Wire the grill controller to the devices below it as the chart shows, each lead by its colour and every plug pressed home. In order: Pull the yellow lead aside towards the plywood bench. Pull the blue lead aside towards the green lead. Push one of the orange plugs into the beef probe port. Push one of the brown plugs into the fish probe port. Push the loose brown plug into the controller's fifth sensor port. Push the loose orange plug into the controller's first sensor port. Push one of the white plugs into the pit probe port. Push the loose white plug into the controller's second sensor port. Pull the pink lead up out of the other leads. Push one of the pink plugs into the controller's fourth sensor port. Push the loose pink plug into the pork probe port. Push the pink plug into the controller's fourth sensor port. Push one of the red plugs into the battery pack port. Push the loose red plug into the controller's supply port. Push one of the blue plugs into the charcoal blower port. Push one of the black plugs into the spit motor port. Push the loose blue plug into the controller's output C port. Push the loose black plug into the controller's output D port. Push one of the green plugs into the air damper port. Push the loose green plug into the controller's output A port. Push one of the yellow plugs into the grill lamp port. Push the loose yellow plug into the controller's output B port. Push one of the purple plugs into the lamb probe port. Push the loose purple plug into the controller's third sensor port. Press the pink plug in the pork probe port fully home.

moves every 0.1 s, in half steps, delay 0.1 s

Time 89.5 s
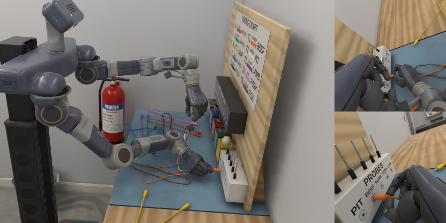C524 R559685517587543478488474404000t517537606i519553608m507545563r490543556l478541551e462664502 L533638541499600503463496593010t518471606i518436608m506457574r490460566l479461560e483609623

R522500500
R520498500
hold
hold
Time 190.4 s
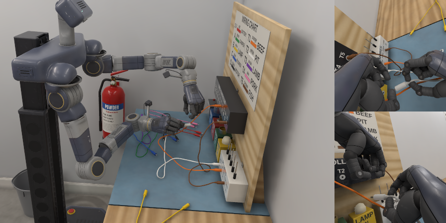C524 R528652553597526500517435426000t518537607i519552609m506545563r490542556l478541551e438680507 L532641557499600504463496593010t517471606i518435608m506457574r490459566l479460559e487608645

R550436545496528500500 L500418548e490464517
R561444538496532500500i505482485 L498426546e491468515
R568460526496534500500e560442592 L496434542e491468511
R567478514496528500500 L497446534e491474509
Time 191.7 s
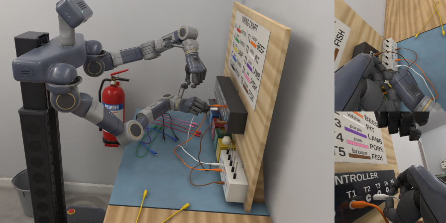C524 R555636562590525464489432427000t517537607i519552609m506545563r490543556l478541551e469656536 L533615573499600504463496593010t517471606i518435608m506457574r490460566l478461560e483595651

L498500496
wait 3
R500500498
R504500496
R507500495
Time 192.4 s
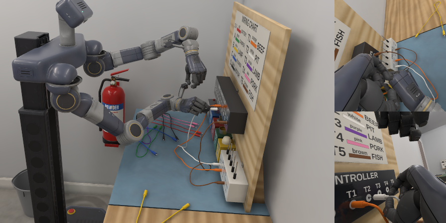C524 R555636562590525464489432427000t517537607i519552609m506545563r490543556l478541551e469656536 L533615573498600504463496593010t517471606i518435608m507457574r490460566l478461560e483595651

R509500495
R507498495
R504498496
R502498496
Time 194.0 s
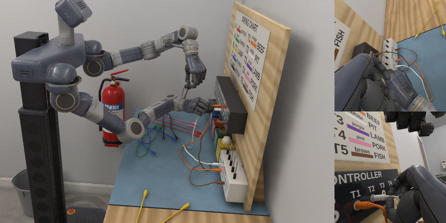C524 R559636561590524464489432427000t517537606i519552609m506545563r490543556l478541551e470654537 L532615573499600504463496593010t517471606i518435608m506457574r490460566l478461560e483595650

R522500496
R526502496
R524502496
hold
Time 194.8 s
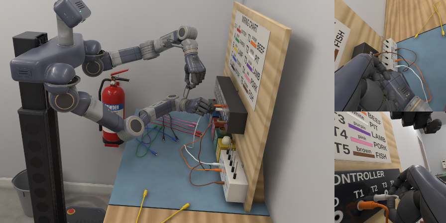C524 R561636561590524464489433427000t515537605i519553608m506545562r490543556l478541551e471652539 L532614572499600502464497593010t517471606i518435608m506457574r490460566l478461560e483595650

R499500494t502496502i499506499m500497507r500499505l501497505 L472478479463522487500
Rt502492502i499511500m500499510r500498506l501498504 L459468482454524480500
Rt502490502i499512501m500499510l500499503 L456460494451522469500e479578556
R496494498t501492500i499507500m500501508r500500502l500500502 L459458508449518461500e469588555
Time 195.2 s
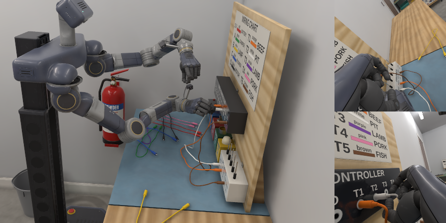C524 R561636561590525464490432427004t517532607i518561608m506543569r490541562l479539556e471654538 L526609567509596472482529594010t517471606i518435608m506457574r490460566l478461560e482606658

R488488503i500502500m500501507r500500502 L467464527452512453500
R481482508498500500500i500499500m500502506r500500502l501500502 L476470542459502448500
R473478512488498501500i500499500r500500502 L485478555465490445500
R461474512476492504500m500500499r500500502l500500502e497514470 L490486565471480443500e431602532
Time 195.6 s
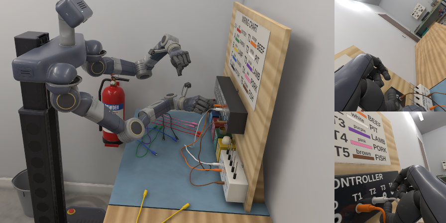C524 R558634562590524464490431428013t518527606i518565608m506544577r490541564l479539558e470654538 L521600573539572442504561579010t517471606i518435608m506457574r490460566l478461560e473627669

R439468508469484509500t500501501e489532443 L495498578481470444500e419596529
R419468503469476513500l500500501e476546430 L500510588491462449500
R403488487481474514500t500502500m500500498e459558426 L507526597498454460500
R396512472497474514500i500501500e440562432 L515542602505450470500
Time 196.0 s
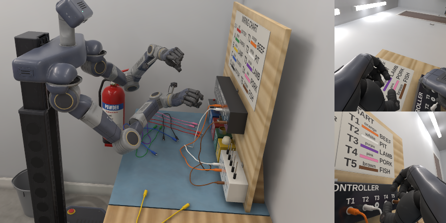C524 R541628564593526474508417445011t518528607i518565608m506544575r490541566l478539560e464664523 L523601596580538454510567573010t517471606i518435608m506457574r490460566l478461560e450654676

R399536462511478511500e421566442 L521558600509450489500
R408552457519484508500e406564451 L523570597510454505500
R422562457522486506500e393560458 L526578593506460517500
R436562458522490504500e383554467 L524582589504464526500
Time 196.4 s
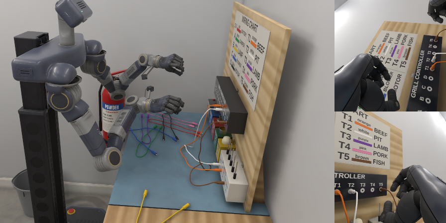C524 R523637557594533489521423440011t518528607i518566608m506544574r490541566l478539560e450675513 L528613616591538483489563577010t517471606i518435608m506457574r490460566l478461560e437663675

R449554465518492502500e385542483 L520586586499466534500
R462542474514494501500 L516588584496466540500
R479522486510498501500 L510590583492468543500
R492506495504500500500 L504592585488468543500
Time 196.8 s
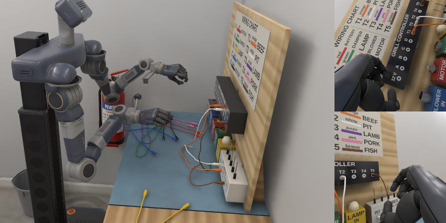C524 R513648551593536499526431432011t518528607i518566608m506544574r490541566l478539560e425685509 L532634636579561504454556569010t517471606i518435608m506457574r490460566l478461560e428668673

L498592586484466545500
L490588585482464546500
L482586587480460546500
L474584588480458546500
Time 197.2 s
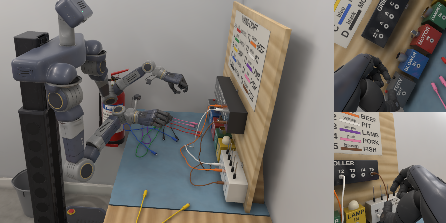C524 R513648551593536499526432432011t518528607i518566608m506544574r490541566l478539560e423685510 L531655656552585512421542545010t517471606i518435608m506457574r490460566l478461560e425670672

L466578587478456544500
L460572585478452542500
L459562575478454538500e495492512
L460548565481458532500
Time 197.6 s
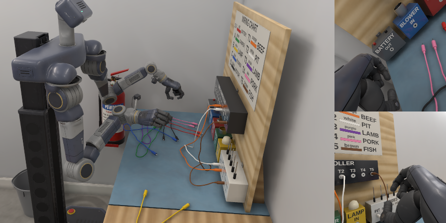C524 R513648551593536499526432432011t518528607i518566608m506544574r490541566l478539560e423685510 L522673675518598507402517508010t517471606i518435608m506457574r490460566l478461560e424670672

L465534551488466525500
L475522536492476517500
L484510517495488508500
L494502503500496502500
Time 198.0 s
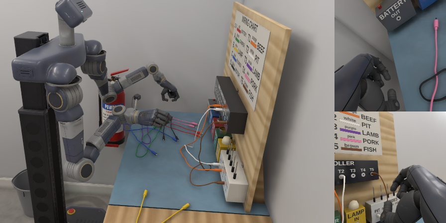C524 R513648551593536499526432432011t518528607i518566608m506544574r490541566l478539560e423685510 L515681685500600499401500484010t517471606i518435608m506457574r490460566l478461560e423668674

hold
hold
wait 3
L498496498
hold
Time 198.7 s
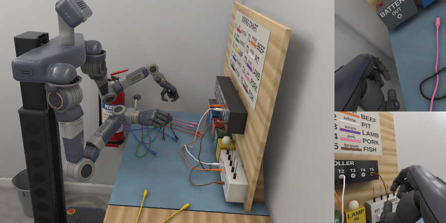C524 R513648551593536499526432432011t518528607i518566608m506544574r490541566l478539560e423685510 L515681685500600500401500484010t517471606i518435608m506457574r490460566l478461560e423668674

hold
hold
L502504480
L504514462
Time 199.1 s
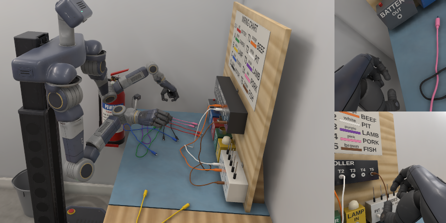C524 R513648551593536499526432432011t518528607i518566608m506544574r490541566l478539560e423685510 L515681685500600500401500484010t517471606i518435608m507457574r490460566l478461560e423668674

L503526446
L503536442500498500500
L502546454e489524469
L501552470
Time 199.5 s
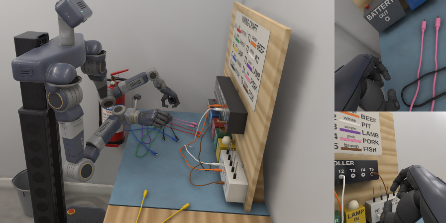C524 R513648551593536499526432432011t518528607i518566608m506544574r490541566l478539560e423685510 L516688674500600500401500484010t517471606i518435608m507457574r490460566l478461560e423673668

L499544486
L498532496
L498520500
L498512498
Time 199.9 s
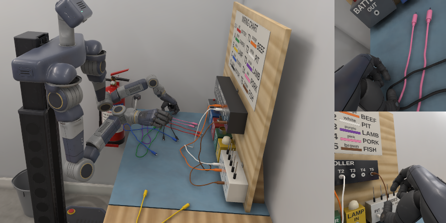C524 R513648551593536499526432432011t518528607i518566608m506544574r490541566l478539560e423685510 L516697671500600500401500483010t517471606i518435608m506457574r490460566l478461560e420677662

L498506498
hold
R498500498 Lt501500501
Lt501496500i500504500
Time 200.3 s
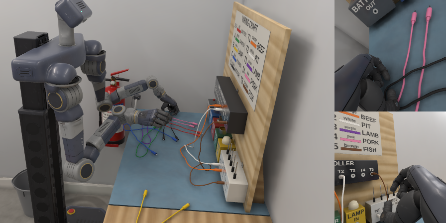C524 R513648551593536499526432432011t518528607i518566608m506544574r490541566l478539560e423685510 L516697671500600500401500483009t517471606i518436608m507457574r490460566l478461560e420677662

Lt501495500i500505500
Li500505500
Li500505500
Li500505500
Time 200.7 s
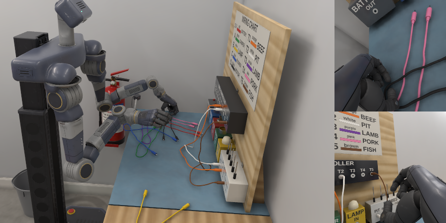C524 R513648551593536499526432432011t518528607i518566608m506544574r490541566l478539560e423685510 L516697671500600500401500483005t517469607i518441608m507457574r490460566l478461560e420677662

Lt500496499i500505500
Li500505500
Lt500496500i500505500
Lt500496500i500505500
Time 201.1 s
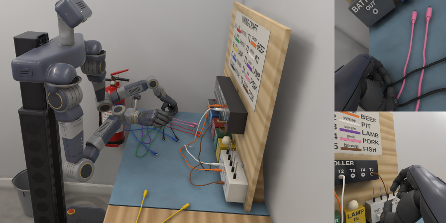C524 R513648551593536499526432432011t518528607i518566608m506544574r490541566l478539560e423685510 L516697671500600500401500483000t517466606i519446608m507457574r490460566l478461560e420677662

Lt500496500i500504499
L498500498t500496500i501505499
L496490496t500495499
L497476492t500495499
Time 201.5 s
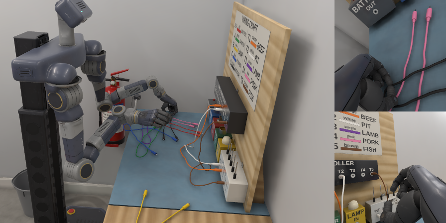C524 R513648551593536499526432432011t518528607i518566608m506544574r490541566l478539560e423685510 L516697671500600500401500483000t517463607i519449609m507457574r490460566l478461560e420677662

L497458490t501492495i501506495m500500499r500500499l501500499
L497442486500500498500t502486491i503512490m500500497r500500497l501500497
L498430478501502494500t503481487i504517486e516480526
L499420472503502492500t502482488i504516487m500500497r500500497l501500497e519478530
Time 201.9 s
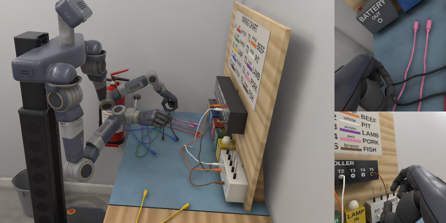C524 R513648551593536499526432432011t518528607i518566608m506544574r490541566l478539560e423685510 L516687669501600500401501484000t518462607i519449608m507456572r490460564l479461558e422675664

L499410470503502492500i504516488m500500497r500500497l501500497e529472533
L501402466501502492500m500500497r500500497e539466534
L503400464501504490500m500500497r500500497l500500498e545460534
L504402462501504490500m500500497r500499497l500500498e549456535
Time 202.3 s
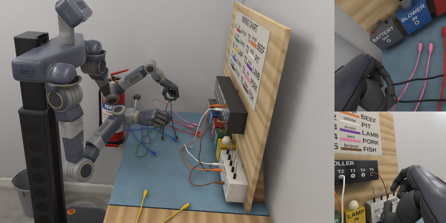C524 R513648551593536499526432432011t518528607i518566608m506544574r490541566l478539560e423685510 L517665661509600501401509486000t518461606i519450608m507456568r490460560l479461554e430667673

L504402462501502492500m500500497l500499498e555450533
L505402464501502492500m500500497r500499498e560444530
L505400466501502490500m500500497l500499499e560440526
L503400466501502490500m500499498r499499499l500499499e560434520
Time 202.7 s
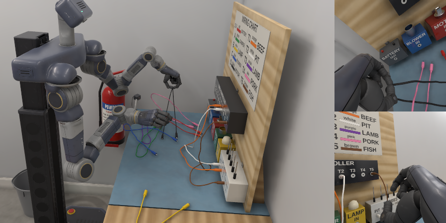C524 R513648551593536499526432432011t518528607i518566608m506544574r490541566l478539560e423685510 L518646655515599502402515487000t518461606i519450608m507456565r491459558l479460552e440658678

L503400466501504490500r499499499e559430514
L505400468501504490500l500499499e548418519
L504404474501502492500r500499499e527400533
L502410480501502492500e513402533
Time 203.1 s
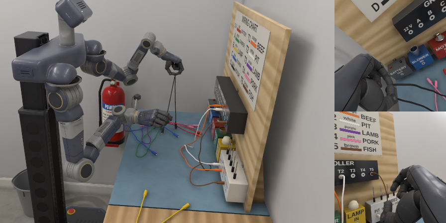C524 R513648551593536499526432432011t518528607i518566608m506544574r490541566l478539560e423685510 L520624648522597502403522490000t518461606i519450608m507455563r490458557l478459551e452642683

L499422484501502492500r500499499e508424523
L499434488501502492500e503434514
L499448492501502494500e499450510
L496462496501502494500r500499500e500470504
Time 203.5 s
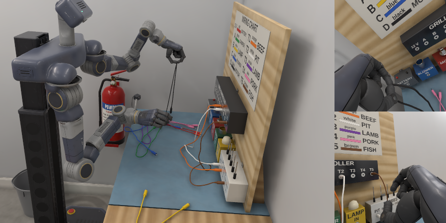C524 R513648551593536499526432432011t518528607i518566608m506544574r490541566l478539560e423685510 L521608645527596503404528491000t518461606i519450608m507455563r490457556l478458551e454623688

L496478498
hold
hold
hold
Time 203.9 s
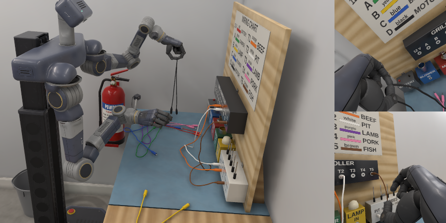C524 R513648551593536499526432432011t518528607i518566608m506544574r490541566l478539560e422685510 L521604645529596502405529492000t518461606i519450608m507455563r490457556l478458551e454619689

L498498498
hold
hold
hold
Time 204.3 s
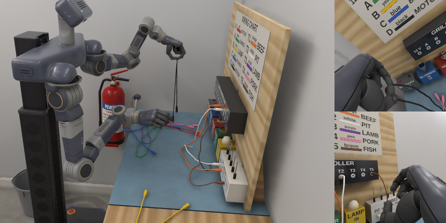C524 R513648551593536499526432432011t518528607i518566608m506544574r490541566l478539560e422685510 L521604645529596502405530492000t518461606i519450608m507455563r490457556l478458551e454619689

hold
hold
hold
Lt502485491i503514490l500500501
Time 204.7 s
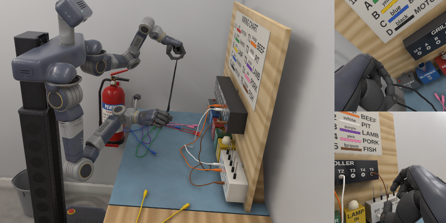C524 R513648551593536499526432432011t518528607i518566608m506544574r490541566l478539560e422685510 L521604645529596502405530492000t518461606i519450608m507455563r490457556l478458551e454619689

Lt501494495i501503495m500500502r500500503l501501503
Lt500505499i499491499m499501507r500504506l501502507
Lt499509501i498486500r500504507l500501505
Lt500511503i498486501r500501506l500501503
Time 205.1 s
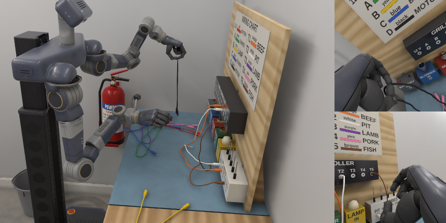C524 R513648551593536499526432432011t518528607i518566608m506544574r490541566l478539560e422685510 L521604645529596502405529492000t518463605i519444606m506456568r490459561l479460556e454619689

Lt500506501i499493501m500500502l500500502
Lm500500502r500500502
Li500501500m500500504r500500501l500500502
L498502504499498506500t500499500i500501500r500500501e495494506
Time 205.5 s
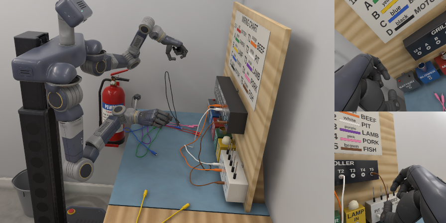C524 R513648551593536499526432432011t518528607i518566608m506544574r490541566l478539560e422685510 L521604645529596502405530492011t518471607i517434608m506457571r490460565l478460558e454619689

L497510516499496514500e485476511
L495532532498496518500e470490517
L492564545498496518500
L489590553497496514500
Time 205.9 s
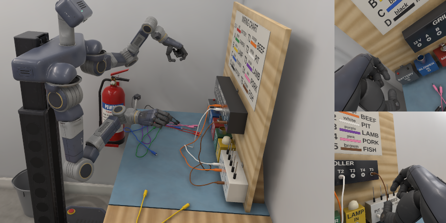C524 R513648551593536499526432432011t518528607i518566608m506544574r490541566l478539560e422685510 L520610650519598502403519489010t518470607i517435608m506457574r490460566l478461559e450617691

L489602555497496512500
L489606555499496510500e443576503
L489606553501498510500e440572498
L489606553499498508500e441572490
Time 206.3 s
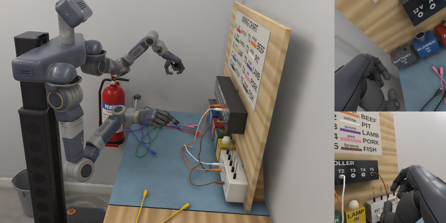C524 R513648551593536499526432432011t518528607i518566608m506544574r490541566l478539560e423685510 L518633663510599501401510486010t518470607i517435608m506457574r490460566l478461560e439633693

L489608553499498506500e446578479
L489608553499498506500e450578471
L489608551499498506500e453566469
L489604549499498506500e457554470
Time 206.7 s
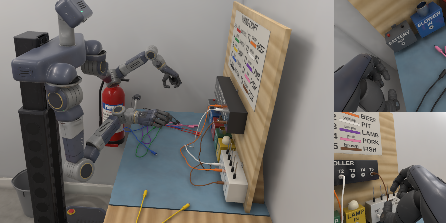C524 R513648551593536499526432432011t518528607i518566608m506544574r490541566l478539560e423685510 L516657675505600500401504485010t518470607i517435608m506457574r490460566l478461560e427650689

L490594545499498506500e464542473
L491578537502498504500e472532477
L492558525502498502500e482522482
L495534516
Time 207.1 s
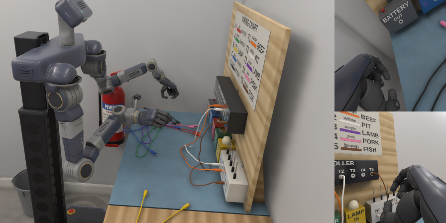C524 R513648551593536499526432432011t518528607i518566608m506544574r490541566l478539560e423685510 L514677684500600500401500484010t518470607i517435608m506457574r490460566l478461560e419660683

L497512506
L498500500500500500500
hold
hold
L502488474
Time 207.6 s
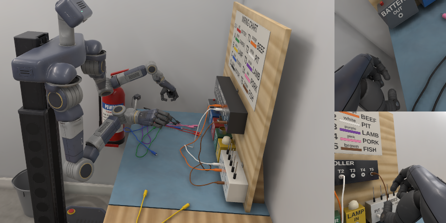C524 R513648551593536499526432432011t518528607i518566608m506544574r490541566l478539560e423685510 L514680686500600500401500483010t518470607i517435608m506457574r490460566l478461560e417661681

L505478450
L511470427
L514466411e542488506
L521462400e556482507
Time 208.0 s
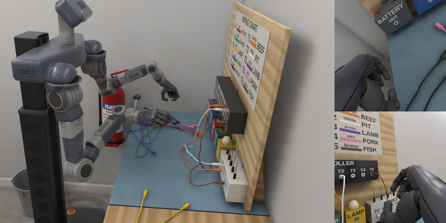C524 R513648551593536499526432432011t518528607i518566608m506544574r490541566l478539560e423685510 L516676674500600500401500483010t518470607i517435608m506457574r490460566l478461560e423660682

L526462394e570480503
L528464392500502500500e577476497
L528466398500508500500
L524472418500526500500
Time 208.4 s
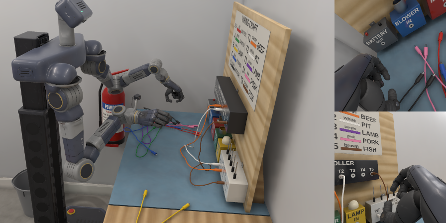C524 R513648551593536499526432432011t518528607i518566608m506544574r490541566l478539560e423685510 L521669654500600500401500484010t518470607i517435608m506457574r490460566l478461560e435657682

L520480438500546500500
L517484445500554500500
L517484445498554500500
L519484446498554500500e532476499
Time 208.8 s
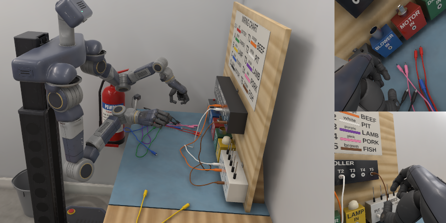C524 R513648551593536499526432432011t518528607i518566608m506544574r490541566l478539560e423685510 L527664637500600500402500518010t518470607i517435608m506457574r490460566l478461560e447651680

L521484444498554498500
L521484442500552498500
L521484442500552500500
L521486442500554500500
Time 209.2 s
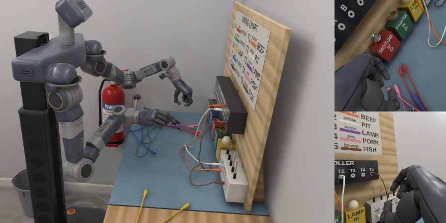C524 R513648551593536499526432432011t518528607i518566608m506544574r490541566l478539560e423685510 L531661626500600500414500551010t518470607i517435608m506457574r490460566l478461560e454647679

L523486442498554498500
L525484442498552498500
L523486442500552500500
L523486446500548500500e552464459
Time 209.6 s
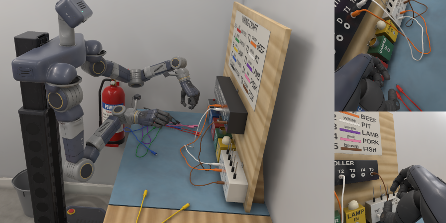C524 R513648551593536499526432432011t518528607i518566608m506544574r490541566l478539560e423685510 L537658614500600500442500581010t518470607i517435608m506457574r490460566l478461560e465641672

L521488452500542498500e546466460
L515490463500532498500e535474465
L511494473500522500500
L503496486498512500500
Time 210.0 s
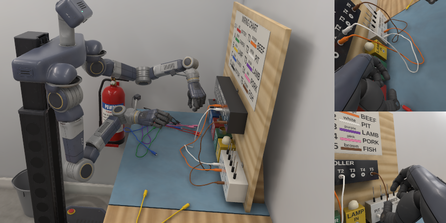C524 R513648551593536499526432432011t518528607i518566608m506544574r490541566l478539560e423685510 L542656603500600500472500596010t518470607i517435608m506457574r490460566l478461560e476633662

hold
hold
hold
hold
